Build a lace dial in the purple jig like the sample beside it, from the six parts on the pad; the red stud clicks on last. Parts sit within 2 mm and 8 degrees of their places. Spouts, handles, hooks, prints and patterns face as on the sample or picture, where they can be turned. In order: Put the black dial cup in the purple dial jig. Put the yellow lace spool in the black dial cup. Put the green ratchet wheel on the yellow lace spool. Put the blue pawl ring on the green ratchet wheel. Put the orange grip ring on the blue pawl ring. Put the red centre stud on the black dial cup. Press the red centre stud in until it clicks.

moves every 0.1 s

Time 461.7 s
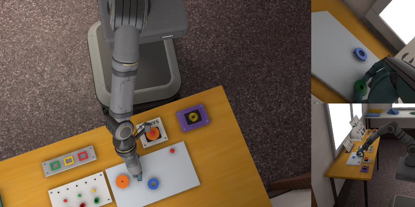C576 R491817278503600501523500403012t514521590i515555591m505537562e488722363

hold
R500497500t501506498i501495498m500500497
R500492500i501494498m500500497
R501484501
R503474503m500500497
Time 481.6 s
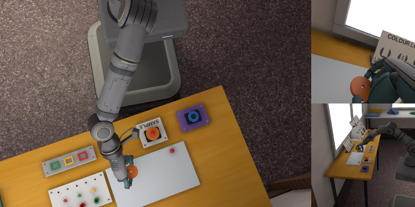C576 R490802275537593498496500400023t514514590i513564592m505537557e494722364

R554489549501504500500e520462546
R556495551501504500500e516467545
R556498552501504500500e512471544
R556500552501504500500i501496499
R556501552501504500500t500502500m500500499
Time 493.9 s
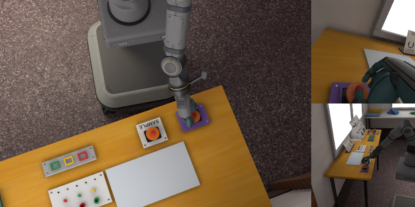C576 R537806318543590490481499402009t514524590i515555591m505536562e517708401

Rt500505500i500495500
R501500500
Ri500495500
R500501500i500495500
Ri500495500
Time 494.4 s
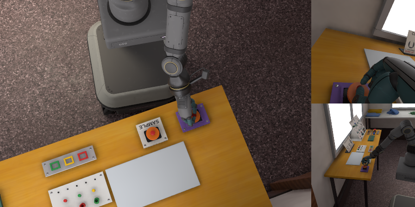C576 R537806318543590490481499402001t514529590i515548592m505536562e517708401

R499502500t500502500i500495500
Rt500503500i500495500
R500503499t500504500
R500504499t500504500i500497499
R500506499
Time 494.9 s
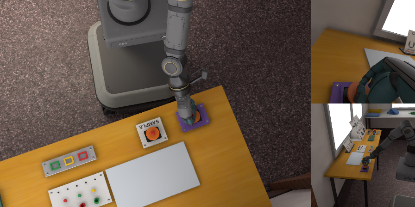C576 R537807318543590490481499402000t515533590i516543591m505536562e518709401

R500508499t500503501i500499500
R501510499
R501511499
R501511499t499503501
hold
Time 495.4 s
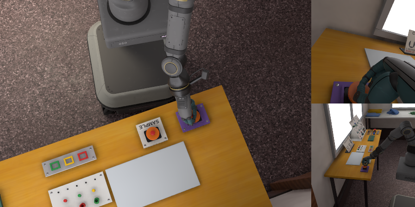C576 R538807318544589490481498402000t516534589i516543591m505536562e519710401

hold
R500506499
R499501500
R499495500
R498489499t500503498i501495497
R499489499t502515489i504484488m500500498
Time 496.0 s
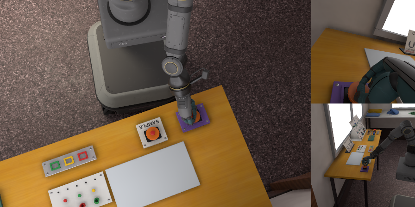C576 R537807318543590491481499402000t515535591i516544592m505536562e517708401

Rt505524479i507477477m500500497
Rt506527476i507475474
Rm500500497
Rm500500497
Rt505525477i506477476
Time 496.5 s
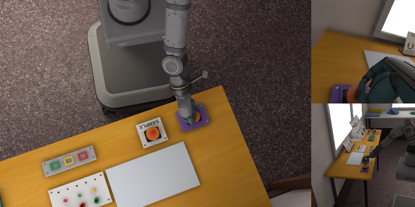C576 R537804318543590490481499402000t515536590i516542591m505536558e515707402

Rt505523480i506478479m500500497
Rt504521482i505480481
Rt503517486i504483485m500500498
Rt503514488i504486488m500500498
Rt502512490i503489490m500500498
Rt502510491i503491491m500500498
R499499500t501507494i502494494
R498493502t500499498i501501498m500500501
R496487504t498484502i499517502m500500504
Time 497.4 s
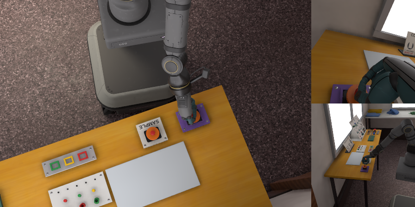C576 R537804318543590490481499402000t515535588i516543590m506537553e515707402

R493480510t497473502i497529502m500500508
R490476516t498474502m500500507
R487477521500500500500m500500505e470486526
R486480523t500494499i499504499m500500503
R488485522
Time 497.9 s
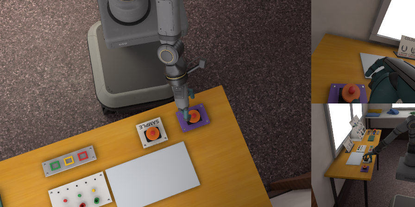C576 R534796324543590490481498402033t512508591i513571592m506536561e504701410

R490489519
R493494512t500501500i500499500
hold
R498499502i500499500
Ri500499500
